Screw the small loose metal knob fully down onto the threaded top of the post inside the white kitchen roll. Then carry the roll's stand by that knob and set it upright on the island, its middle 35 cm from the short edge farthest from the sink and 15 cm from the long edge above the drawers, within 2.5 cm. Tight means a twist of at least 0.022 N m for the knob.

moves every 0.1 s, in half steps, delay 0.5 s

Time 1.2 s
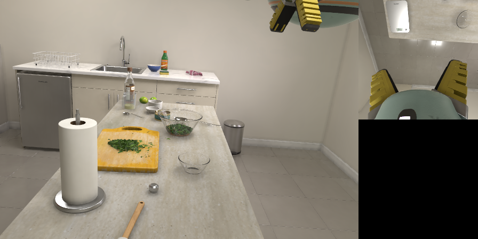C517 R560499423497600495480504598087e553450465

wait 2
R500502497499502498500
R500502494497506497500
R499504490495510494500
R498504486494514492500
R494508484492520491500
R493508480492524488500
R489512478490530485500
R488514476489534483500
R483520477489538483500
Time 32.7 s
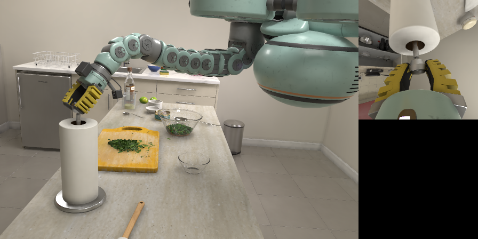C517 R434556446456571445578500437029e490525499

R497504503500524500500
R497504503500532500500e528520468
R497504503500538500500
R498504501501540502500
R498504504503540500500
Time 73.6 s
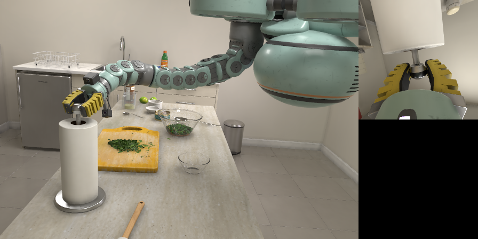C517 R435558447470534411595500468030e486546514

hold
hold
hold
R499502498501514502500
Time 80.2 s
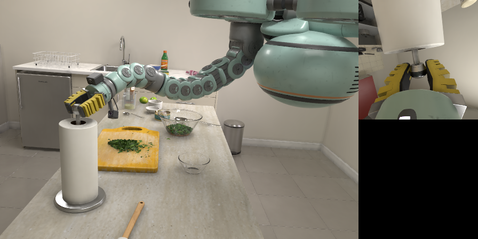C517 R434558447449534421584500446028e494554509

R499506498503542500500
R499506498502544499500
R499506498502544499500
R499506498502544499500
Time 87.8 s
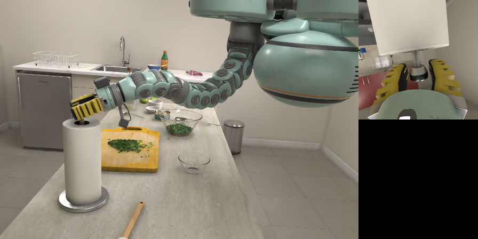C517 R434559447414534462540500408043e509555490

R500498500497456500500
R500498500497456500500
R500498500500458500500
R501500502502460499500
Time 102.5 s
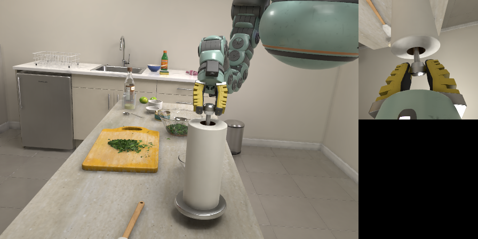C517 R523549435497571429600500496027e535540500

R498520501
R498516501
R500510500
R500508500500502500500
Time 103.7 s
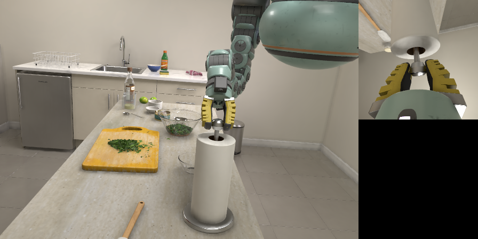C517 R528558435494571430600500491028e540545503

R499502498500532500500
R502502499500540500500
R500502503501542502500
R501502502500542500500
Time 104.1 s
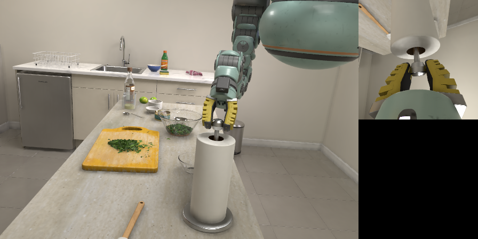C517 R528558435483571431597500476028e545546502

R501502502502542499500
R500500500502540499500
R501500502503538500518e541490471
R501502502501526502500
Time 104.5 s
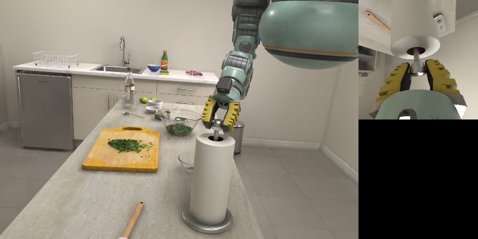C517 R527558434469570436590500456030e549546501

hold
hold
R498498501
R500488500
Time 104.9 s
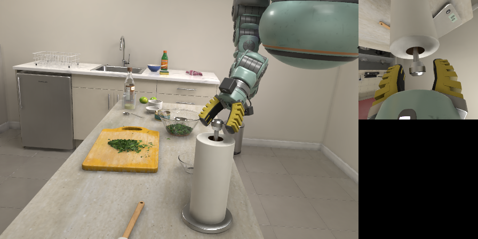C517 R527558434452570447574499433060e556545496

R500476500e508486491
R502460499e514478483
R499452498e518470474
R496446493e515464469
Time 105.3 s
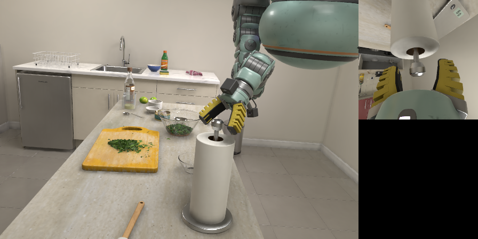C517 R528558434448570451568500427067e560544494

R494446484e514458464
R489446462e512448450
R483446441e510438441
R482454436e504438444
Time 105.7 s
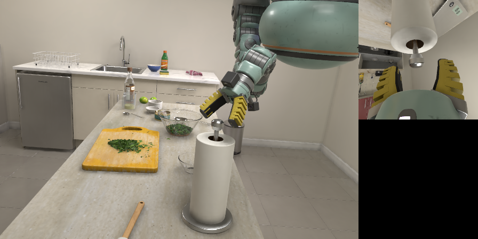C517 R528552434448570451568500427067e561542492

R486464444e496448459
R491476458500498500500e489462472
R492484472
R495496488
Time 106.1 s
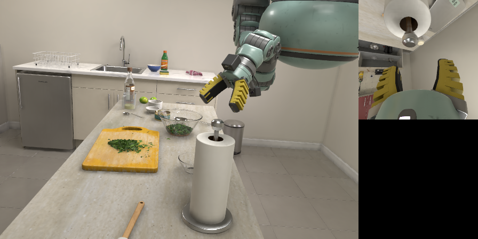C517 R526542429448570452568500427067e564534485

hold
R502500499
hold
hold
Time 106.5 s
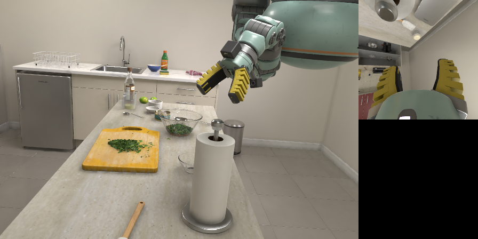C517 R523535419448570452568500427067e563522475

hold
hold
hold
hold
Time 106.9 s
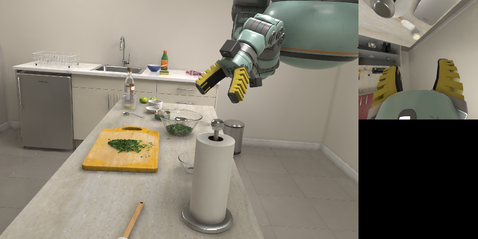C517 R523534418448571452568500427067e562521474

hold
hold
hold
hold
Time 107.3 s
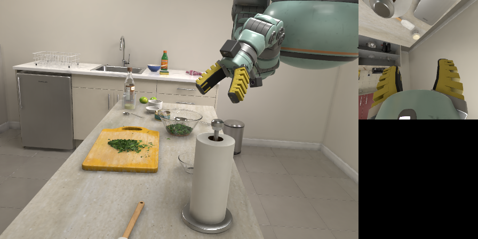C517 R523534418448571452568500427067e562521474

done
